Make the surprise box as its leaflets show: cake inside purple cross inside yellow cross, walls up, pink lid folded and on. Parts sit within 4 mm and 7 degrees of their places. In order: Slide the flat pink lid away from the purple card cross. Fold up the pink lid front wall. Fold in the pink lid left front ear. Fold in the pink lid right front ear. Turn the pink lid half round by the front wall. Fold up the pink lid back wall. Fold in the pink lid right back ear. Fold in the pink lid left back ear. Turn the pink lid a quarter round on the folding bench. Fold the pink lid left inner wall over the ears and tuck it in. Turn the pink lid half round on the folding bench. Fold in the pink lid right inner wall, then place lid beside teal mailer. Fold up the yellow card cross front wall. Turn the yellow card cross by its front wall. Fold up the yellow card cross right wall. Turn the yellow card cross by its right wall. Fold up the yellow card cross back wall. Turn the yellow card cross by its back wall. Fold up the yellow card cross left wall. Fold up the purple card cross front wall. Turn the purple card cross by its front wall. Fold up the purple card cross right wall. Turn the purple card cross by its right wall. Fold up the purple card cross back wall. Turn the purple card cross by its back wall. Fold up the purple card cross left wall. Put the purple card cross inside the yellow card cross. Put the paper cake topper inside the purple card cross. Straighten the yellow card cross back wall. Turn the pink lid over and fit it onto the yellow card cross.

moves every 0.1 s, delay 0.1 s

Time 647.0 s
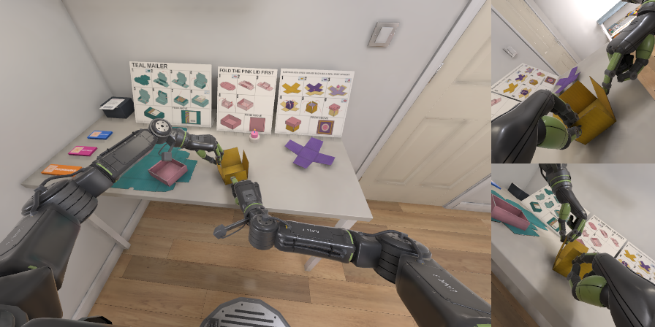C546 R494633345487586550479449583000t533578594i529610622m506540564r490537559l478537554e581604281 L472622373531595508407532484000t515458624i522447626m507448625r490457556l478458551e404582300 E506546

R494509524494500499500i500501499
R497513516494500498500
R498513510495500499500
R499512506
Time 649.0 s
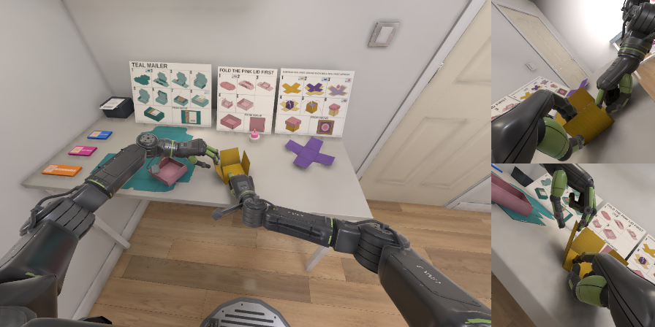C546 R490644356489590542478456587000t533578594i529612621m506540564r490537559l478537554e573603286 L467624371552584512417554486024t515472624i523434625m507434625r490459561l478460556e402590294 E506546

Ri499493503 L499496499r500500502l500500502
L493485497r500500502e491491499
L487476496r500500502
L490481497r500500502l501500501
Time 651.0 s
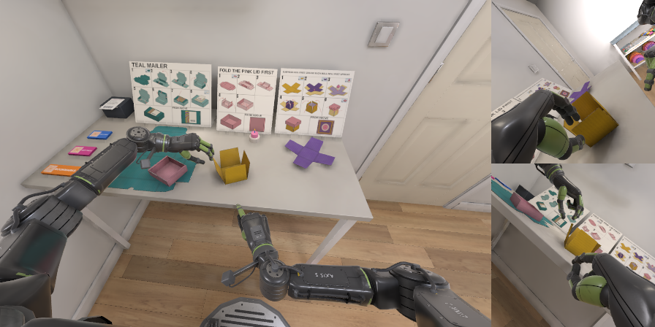C546 R499645321486584553479445581000t533578594i529610621m506540564r490537559l478537554e588612266 L463617370552584512417554486023t515472624i523434625m506434625r490460566l479460559e397586293 E506546

R486489507500514500500 L512495505496494510500
R472481514500527500500e430521509 L521491511492488518500
R464477518500533500500e409516510 L525489514491485522500
R466477517500532499500e410505508 L526489515491485523500
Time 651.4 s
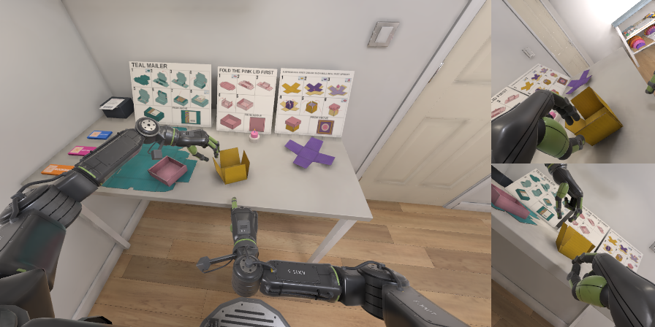C546 R492641326500584555502445584000t533578594i529610621m506540564r490537559l478537554e573617268 L468615374534593510411536472023t515472624i523434625m506434625r490460566l479460559e398582296 E506546

R479484510500520499500 L528489515490485523500
R494494502500507500500 L527490514491485522500
L518492509495490514500
hold
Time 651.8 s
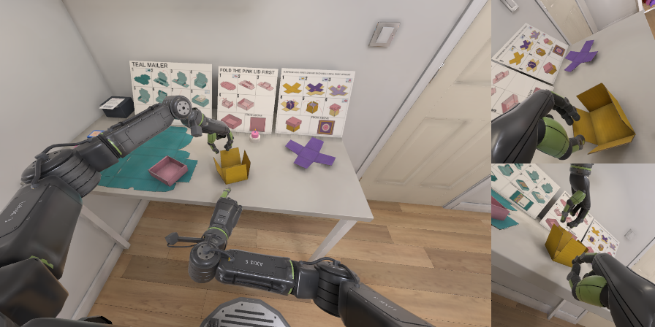C546 R485636329514584552522446581000t533578594i529610621m506540564r490537559l478537554e549618270 L478612380502600501413502451023t515472624i523434625m506434625r490460566l479460559e410568308 E506546

R499498499 L499499499
hold
L500499499500500500500
hold
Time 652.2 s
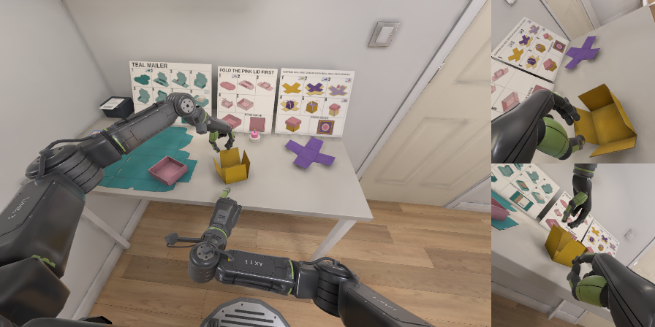C546 R485636330514584553521446581000t533578594i529610621m506540564r490537559l478537554e549618270 L478611380500600500413500450023t515472624i523434625m506434625r490460566l479460559e412567310 E506546

hold
R502499499
hold
hold
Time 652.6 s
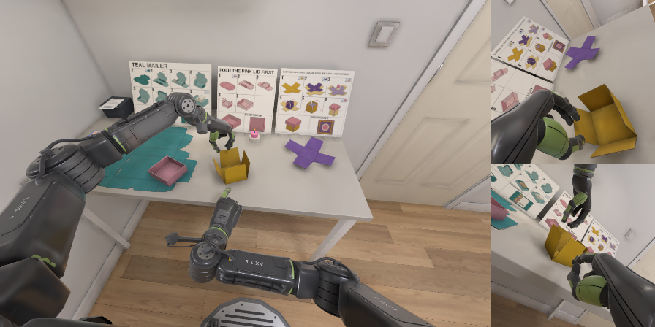C546 R485636330514584553521446581000t533578594i529610621m506540564r490537559l478537554e549618270 L478611380500600500413500450023t515472624i523434625m506434625r490460566l479460559e411567310 E506546

B501500499
B506498492
B517495479
B529491464
B540488452
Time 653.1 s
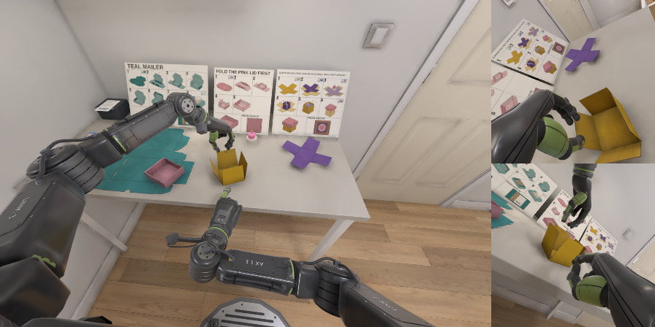C546 R486635331514584553521445581000t533578594i529610621m506540564r490537559l478537554e550618272 L478611381500600501414500450023t515472624i523434625m506434625r490460566l479460559e413567312 E506546

B546485444
B549484439
B549484439
B545485444
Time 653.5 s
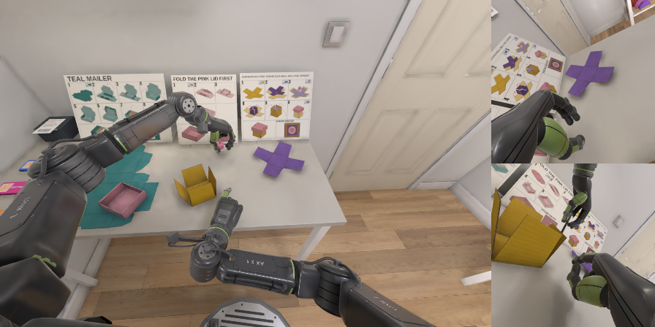C546 R486636330514584552521446581000t533578594i529610621m506540564r490537559l478537554e549618269 L479612380500600500413500450023t515472624i523434625m506434625r490460566l479460559e412567309 E506546

B538487453
B529491464
B517495478
hold
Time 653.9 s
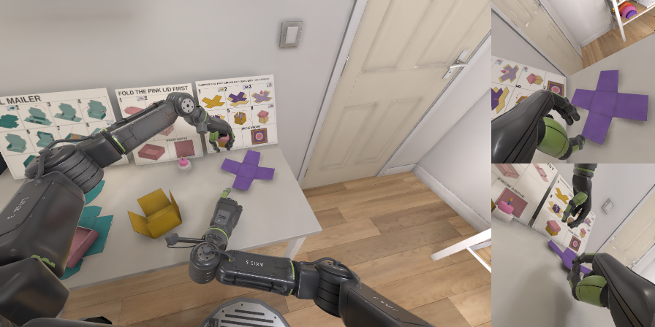C546 R485636329513584552521446581000t533578594i529610621m506540564r490537559l478537554e548618268 L478612379500600500413499450023t515472624i523434625m506434625r490460566l479460559e410566308 E506546

L499497496
hold
hold
hold
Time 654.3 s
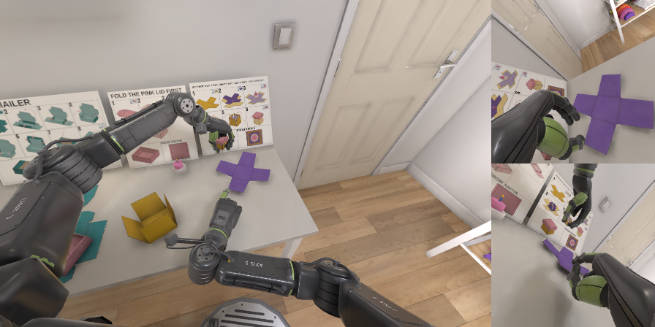C546 R485635329514584553521445581000t533578594i529610621m506540564r490537559l478537554e549618270 L478611380500600500413500450023t515472624i523434625m506434625r490460566l479460559e411567310 E506546

hold
hold
hold
hold
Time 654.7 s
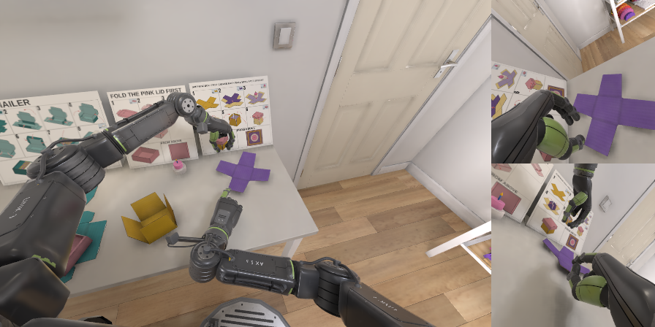C546 R485636330514584553521446581000t533578594i529610621m506540564r490537559l478537554e549618270 L478612380500600500413500450023t515472624i523434625m506434625r490460566l479460559e412567309 E506546

hold
R511511497499500500500 L501520499
R520522495498501501500 L501542498
R516524498498501501500 L500552497
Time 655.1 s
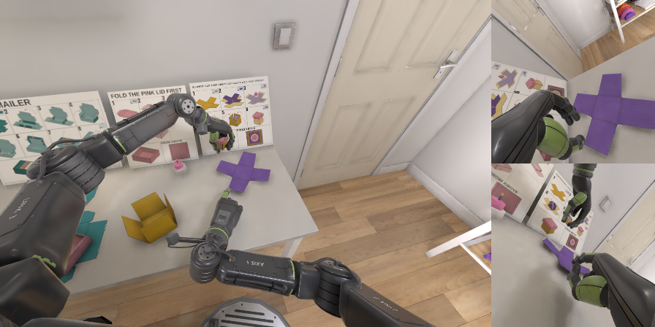C546 R487637329514584552521446581000t533578594i529610621m506540564r490537559l478537554e550619269 L478614380500600500413500450023t515472624i523434625m506434625r490460566l479460559e412568310 E506546

R506518501498500501500 L500548498
R501509501 L499539498
R501502502 L500527498
R505500514t500500501 L501513499
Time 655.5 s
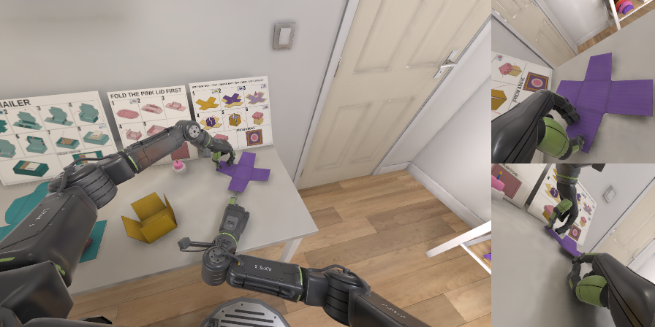C546 R490645329513586550522449583000t533578593i529610621m506540564r490537559l478537554e554621266 L478635380500600500413500450023t515472624i523434625m506434625r490460566l479460559e414578308 E506546

R507500526t500500502e502492513
R500496523
R492491514t499499502 Lt500498500
R488489508502500499500t499499500e489492513
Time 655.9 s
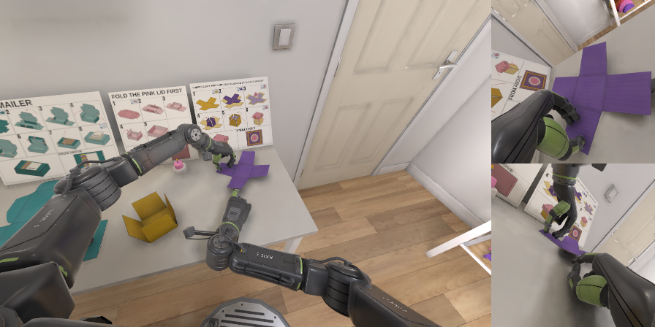C546 R491645338513586550522449583000t533578595i529610621m506540564r490537559l478537554e554619271 L478637381500600500414500450025t516474624i523434625m506434625r490460566l479460559e415579308 E506546

R490488509504500499500e492487519 Lt499497500
R497484516502500500500t500500499e499482525 Lt499494499i500501500m500502499
R504481523499500500500e504480525 Lt500488497i500504499m500505498r500500498l500500498e499501499
R508487526497500501500e506481521 Lt501482495i499507498m500508497r500500497
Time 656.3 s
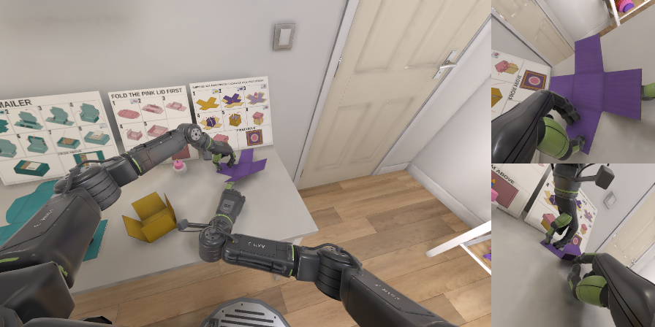C546 R488639343514584552522446581000t532578595i529610622m506540564r490537559l478537554e551613279 L478637381500600500414500450024t516473624i523434625m506434625r490460566l479460559e416579309 E506546

R508495526495500501500e506482518 Lt501483495l501500497
R507500522494500501500e504487513 L501507498t501488497m500503499r500500497
R505502517494500502500e502492508 Lt499512504i501493503m500493503r500500502l500500502
R504505511495500502500e502494505 Li502490504r500500502l500500502
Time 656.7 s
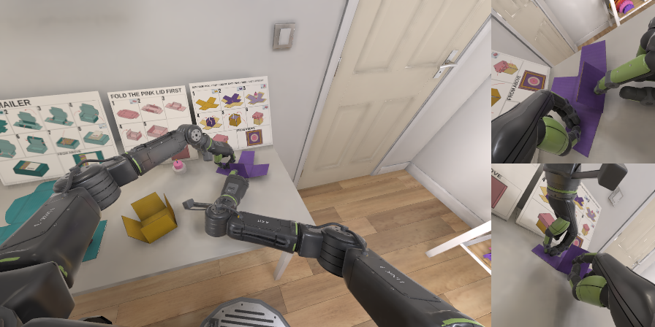C546 R490637353513588547523452585000t532578594i529609622m506540564r490537559l478537554e552606286 L478637380501600500413501450000t517457620i522442622m506442622r490460563l479460556e415579308 E506546

R503507509496499501500e502494505 Lt498515504i502488504m500493503
R502510507497499501500e501495504 Lt498515503i502488503m500495502r500500502l500500501
R503512506e500497503 Lt498514503i502489503m500496502
R502512505e498499501 Lt498514503i502489503m500496502
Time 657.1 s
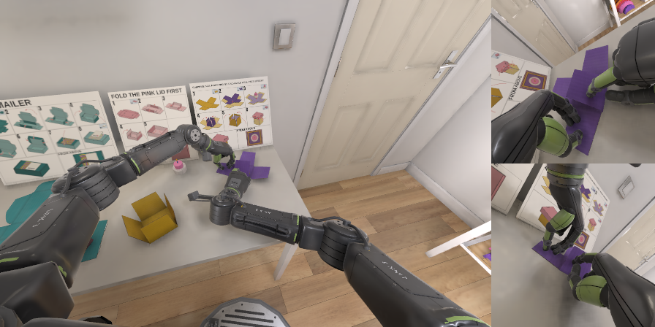C546 R492640357511591541523458588000t532578594i529610621m506540564r490537559l478537554e553603288 L478637380501600501414501450013t516465623i523438624m506436625r490460565l479460558e415579308 E506546

R502510504e497501500 Lt498513502i502490502l500500501
R501507502500500500500 Lt499512502m500497501
R501505501 L499505497t499511501i501492501
Ri500499500 L499485497m500498500
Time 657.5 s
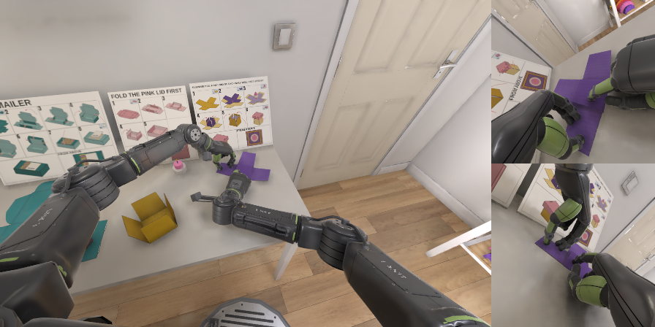C546 R492644359511590541523457587000t532578594i529611621m506540564r490537559l478537554e552603289 L478637381501600501414501450024t515472624i524433626m506433626r490460566l479461559e415579308 E506546

L499463498i500496501
Ri500497501 L501448500t500497499i499503499m500502499
L503452497500498500500t501492499i499507498
Ri501496501 L508469492499489501500t501492499e492482501
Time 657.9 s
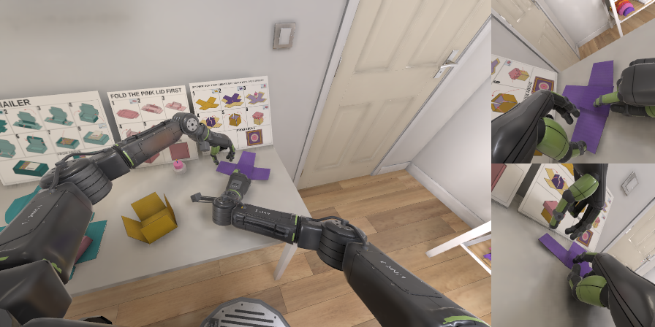C546 R492645359511590542523457587000t532578594i529613620m506540564r490537559l478537554e552603288 L478624380500600500413500450036t514481625i525428627m506432626r490460566l479461560e412573308 E506546

L514485487499480501500m500501500
Ri500495502 L517493485499475501500i500502500
R501499498i500493503 L517493485499474501500t500499500
R500492493501500500500i499493503 L517493485499474500500t500499500
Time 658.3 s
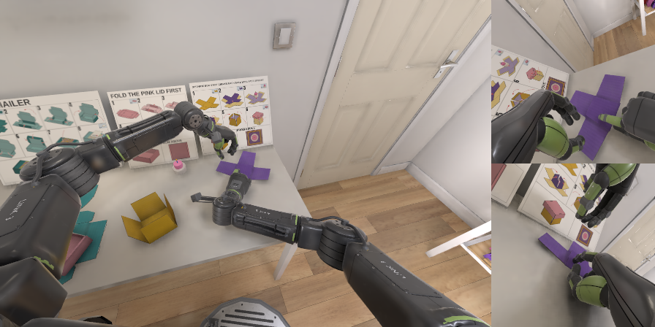C546 R492645359511590542523457587000t532578594i529613619m506540564r490537559l478537554e553603288 L482615375499600499429498430024t515473624i524434625m506434625r490460566l479461560e409567308 E506546

R498485486503500499500i499495502 L518493485499474500500
R495485476505500498500i499497501 L518494485499474501500
R492490467506500498500i500501500 L516494485499475501500
R490497457506500499500i500502499 L510495490500484500500
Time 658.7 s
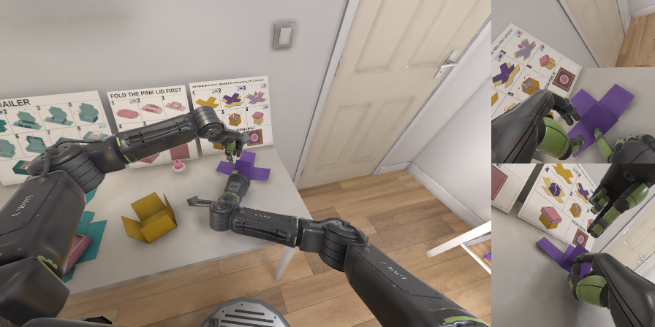C546 R491640354512588546523453585000t532578594i529607622m506540564r490537559l478537554e553604287 L489613369499600497461497408023t515472624i524435625m506434625r490460566l479461560e413566310 E506546

R488504451505500499500i500503499 L504499496
R487512453503500499500e489524472 L500510499
R489516460502501499500e488528464 L500519499
R495511476e493518474 L501515498
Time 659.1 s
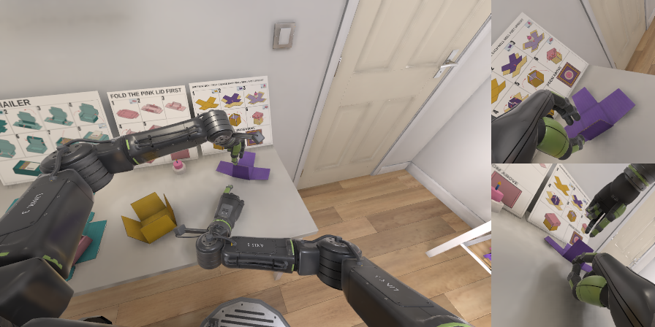C546 R486642335513584552521447582000t532578594i529610621m506540564r490537559l478537554e550612279 L492614367499600497474497403023t515472624i524435625m506434625r490460566l479461560e416567312 E506546

R499503492
R501500499
hold
hold
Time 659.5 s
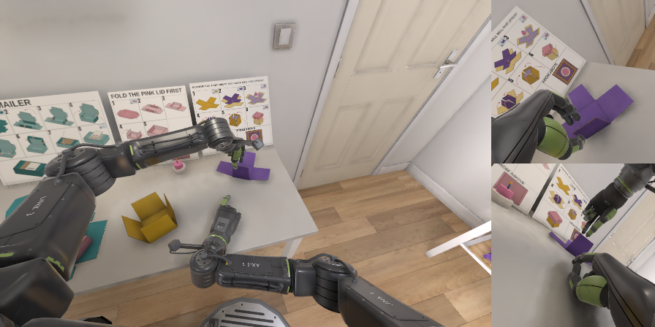C546 R484645329514584553522446581000t532578594i529610621m506540564r490537559l478537554e548617272 L492618367499600497474497403023t515472624i524435625m506434625r490460566l479461560e416569311 E506546

hold
Rt501499501
L501498499
hold
Rt500499502
Rt500499502
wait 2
Le503515497
Le506527494
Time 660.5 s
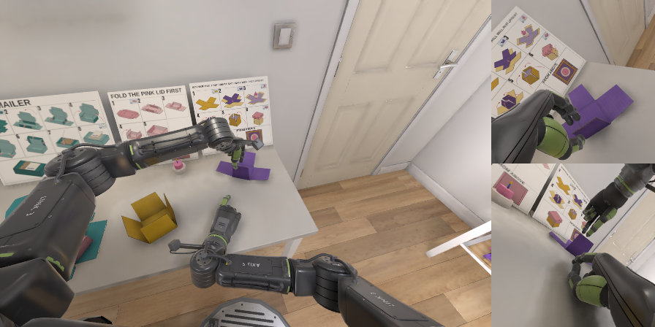C546 R484645329514584552522446581000t533578594i529610621m506540564r490537559l478537554e548617272 L492618367499600497474497404023t515472624i524435625m506434625r490460566l479461560e416569311 E506546

Le508529493
Le509527493
Rt500498501 Le511527493
Le513526492
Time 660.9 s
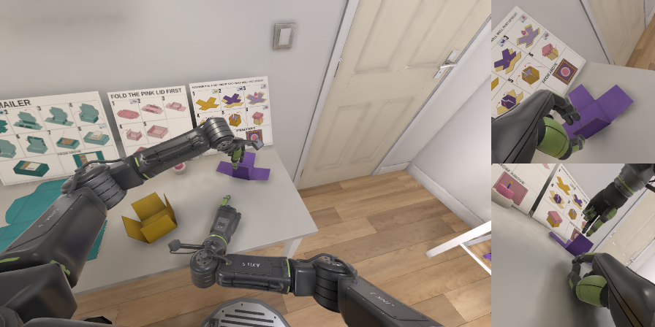C546 R484645329514584552522446581000t533579594i529610621m506540564r490537559l478537554e548617272 L492618367499600497474497404023t515472624i524435625m506434625r490460566l479461560e419581308 E506546

Le515526491
Le513520493
L500499499
hold
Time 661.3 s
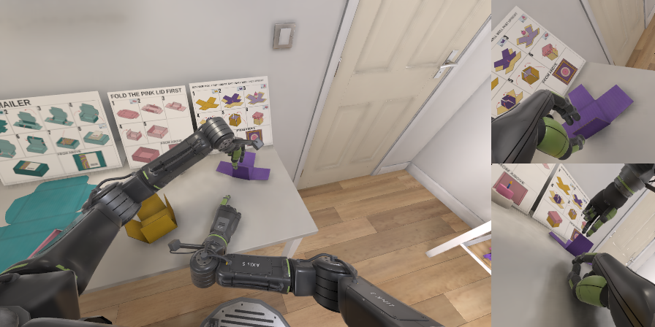C546 R484645329514584552522446581000t533578594i529610621m506540564r490537559l478537554e548617272 L492618367499600497474497404023t515472624i524435625m506434625r490460566l479461560e424592305 E506546

Rt500498502
Rt500498503
hold
L502501499501499500500
L502503500502499500500
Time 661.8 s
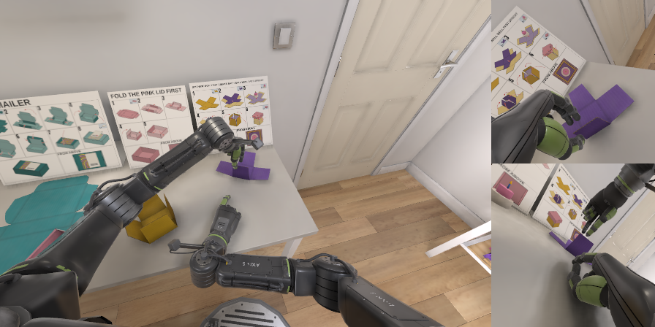C546 R484645329514584552522446581000t533578594i529610621m506540564r490537559l478537554e548617272 L492618367499600497474497403023t515472624i524435625m506434625r490460566l479461560e424592305 E506546

L503509499502499499500
L501515499
L501515499501500500500t500496500i500505500m500505500
hold
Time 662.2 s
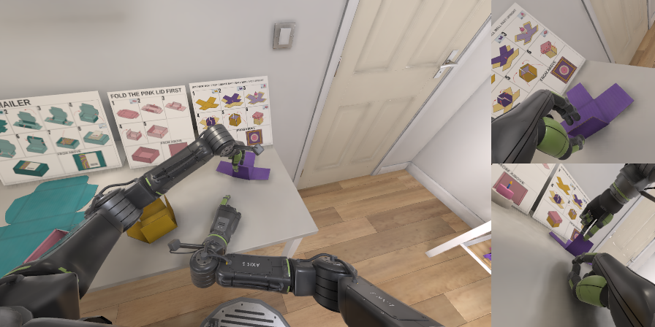C546 R484645329514584552522446581000t533578595i529610621m506540564r490537559l478537554e548617272 L492623367500600499475499403023t515472624i524435625m506434625r490460566l479461560e424594303 E506546

L501500499t500496500i500505500m500505500
Lt500496500i500505500m500505500
Lt500496500i500505500m500505500
Lt500496500i500505500m500506500
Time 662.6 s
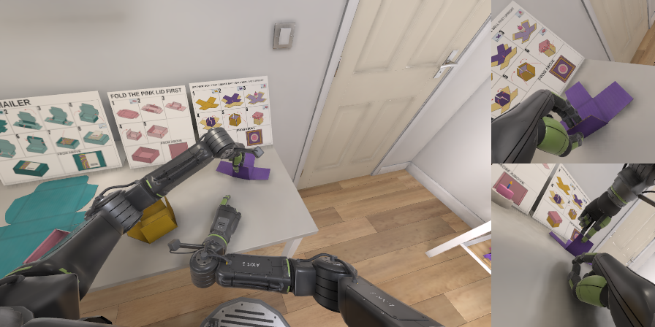C546 R484645329514584552522446581000t533578595i529610621m506540564r490537559l478537554e548617272 L492624367500600500475500403011t515467624i524441625m506441626r490460566l479461560e424595302 E506546

Lt500496500i500505500m500506500
Lt500496500i500505500m500506500
Lt500496500i500505500
Lt500496500
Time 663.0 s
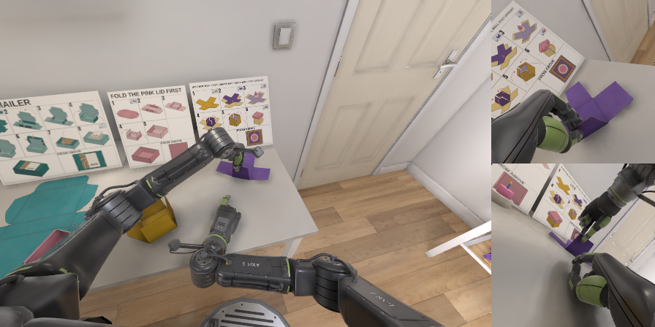C546 R484645329514584552522446581000t533578595i529610621m506540564r490537559l478537554e548617272 L492624367500600500475500403000t515463624i524447626m506448626r490460566l479461560e424595302 E506546

Lt500493497i498504498m500504497r500500499
Lt502480491i497509495m499510494r500500498l500500498
Lt504468483i495515492m498515490r500500497l501500497
Lt505466482i496516492m498516490r500500497
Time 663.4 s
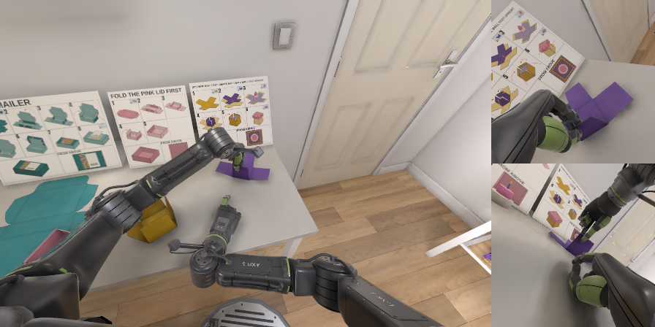C546 R484645329514584552522446581000t533578595i529610621m506540564r490537559l478537554e548617272 L492624367500600500475500403000t515461624i524449625m506449625r490460565l478460559e424595302 E506546

Lt504468483r500500497l501499497
Lr500500497
R506500495500495500500t500499501 Li497518491r500500497l500500498
R516500487500488500500 Lm498515491r500500497l500500498
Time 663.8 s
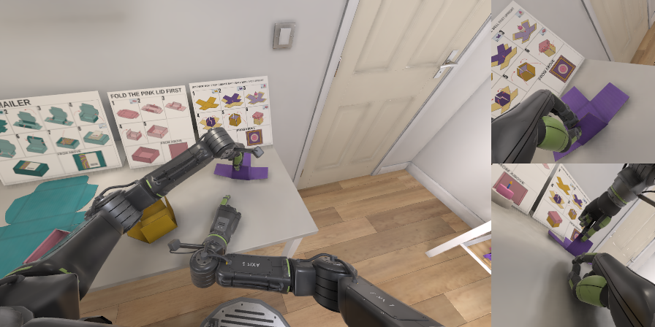C546 R484645329514584552521446581000t533578595i529610621m506540564r490537559l478537554e548617272 L492624367500600500475500403000t515459623i520448625m507450624r490460561l479460555e424595302 E506546

R524500481501483500500 L501499499
R526500480501480500500 Li496517492r500499497l500499498
R526500481500480500500t500498502 L500498494507500499500
R525500482500481500500e555484499 L496497486520500496500
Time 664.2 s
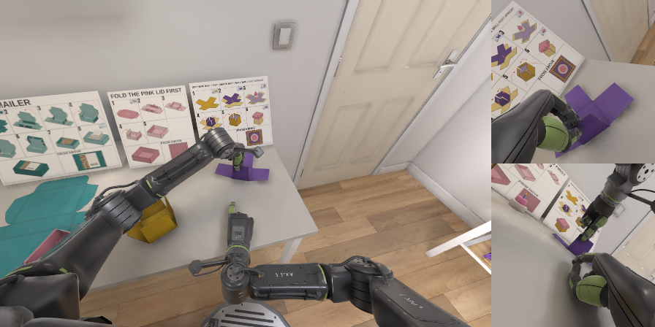C546 R493645322500584555500445584000t533578594i529610621m506540564r490537559l478537554e567617271 L492624367500600501475501403000t516459623i522448625m506450625r491460558l479459553e424595302 E506546

R519500485500485500500 L493497479522500494500i497518491r499499499l500499498
R509500492500492500500 L492497477512500496500
L488498482503509499500
L481500488500524501500i495516492r500498499
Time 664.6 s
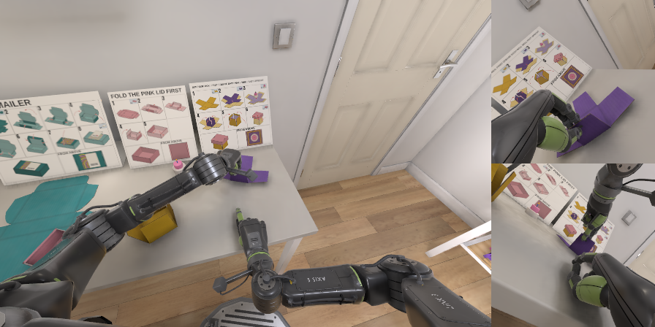C546 R498645317490584554485445582000t533578594i529610621m506540564r490537559l478537554e583612271 L490623360507597524474524406000t516459623i525449625m506450625r490459557l478458551e414601293 E506546

L477501491499534501500
L477499493499536500500
L481498498499535499500
Rt500498502 L487498506500532499500t503469484i497518491
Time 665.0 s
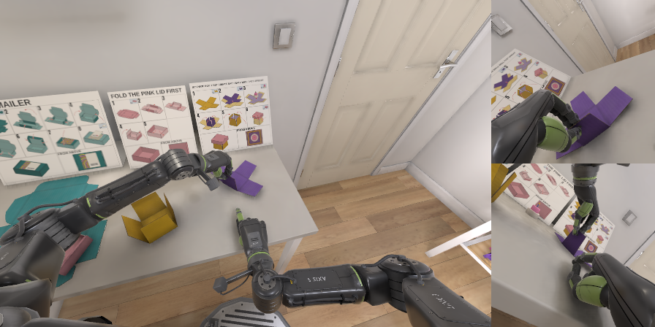C546 R499645317490584554485445582000t532578594i529610621m506540564r490537559l478537554e584611271 L481624356515597517434523429000t516459623i522448625m506450625r490457556l478458551e396591288 E506546

L492498513500530499500
L496498516499530500500
L498498516500532500500
L500498513499527498500
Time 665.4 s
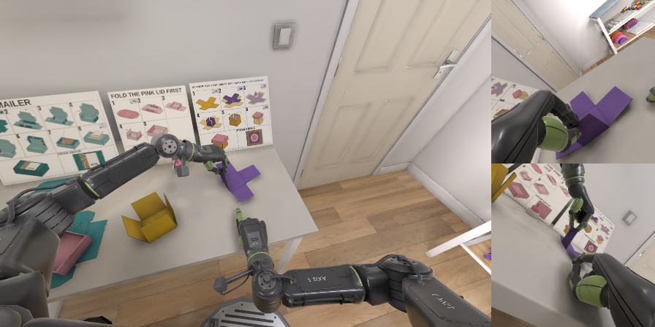C546 R498645317490584554485445582000t532578594i529610621m506540564r490537559l478537554e584611271 L477623362521597508409523465000t515459623i522448625m506450625r490457556l478458551e395583293 E506546

L500498509495514497500
R501500499 L500498507491504498500
L499499506490501499500
L500499505492500499500
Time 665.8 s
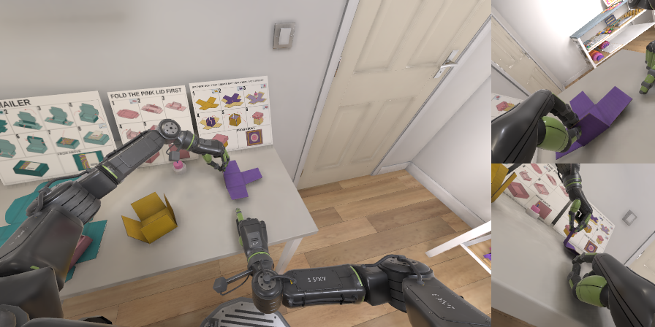C546 R498645317490584554485445582000t533578594i529610621m506540564r490537559l478537554e584611270 L477623365526596495405524481000t515459623i522448625m506450625r490457556l478458551e405584300 E506546

hold
Lt502470484m499516490
hold
Rt500497502
R500500508499498500500
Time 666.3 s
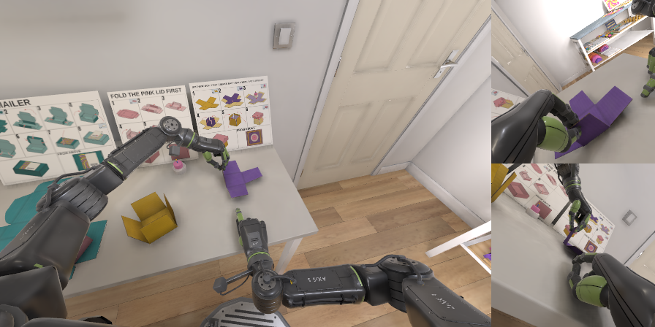C546 R498645317490584554485445582000t533578594i529610621m506540564r490537559l478537554e584611270 L477623366526596490405524480000t515459623i521449625m505450625r490457556l478458551e408583302 E506546

R497501528497494499500 L500499499
R496501535497493499500t500498503e503483519 L501502496504500501500
R499501521 L502506491512500503500
R500497507500499500500 L500508487516500500500
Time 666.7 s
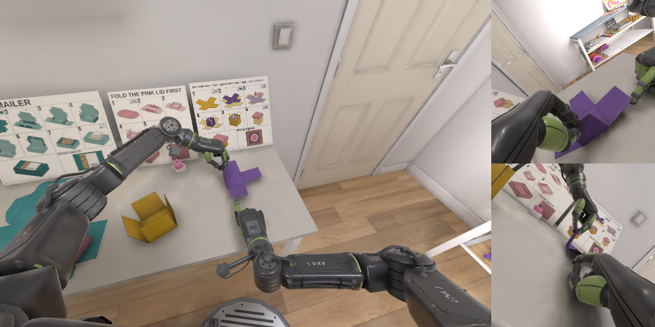C546 R497645326487585550479448583000t533578594i529610621m506540564r490537559l478537554e585607275 L477623366526596492405524480000t515459623i521449625m505450625r490457556l478458551e407583302 E506546

R500489505502500500500 L493508489513499491500
R498481512503500501500 L490506494507499487500
R495478519t500501499 L494506496502500492500
R494481524499500499500t500502498e493487518
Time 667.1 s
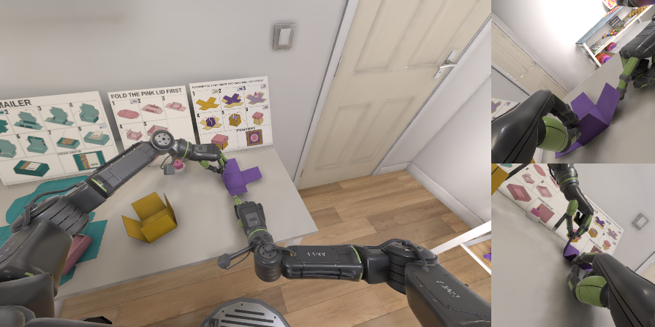C546 R496641330486584552479446582000t533576597i529610621m506540564r490537559l478537554e585606278 L475625363535593510408536484000t515459623i521448625m505450625r490457556l478458551e399589293 E506546

R494489526496500499500e491486519
R494496524495500499500e490489515
R495501519495500499500
R496503515494500498500
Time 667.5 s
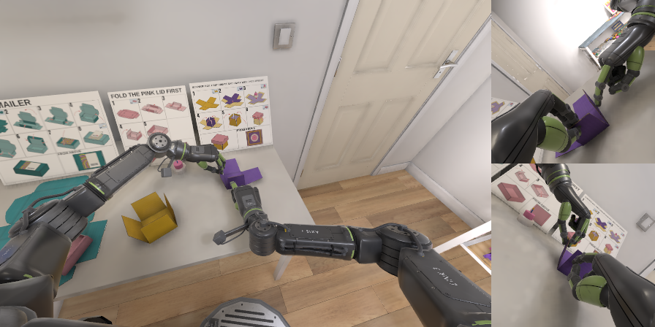C546 R494636341487587548478451584000t533578595i529610621m506540564r490537559l478537554e581600284 L475625363537592510409539484000t515459623i521448625m505450625r490457556l478458551e399589292 E506546

R498506511494500499500
R499508508497500499500i501500500 Lt501470484
R500511506499500499500
R499512505
